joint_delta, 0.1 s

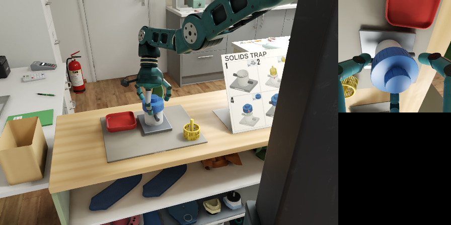R joints -39 49 34 19 -102 46, 482 337 971, 23 -3 -97, 97 -11 23, 92, tips 0 -54 152, 47 27 152, -47 27 153. Torso joints 842. Camera -411 241 1442, 86 3 -50, 3 -100 -2

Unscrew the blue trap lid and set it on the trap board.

R504472558562576753501t500501500i500500500m499501500
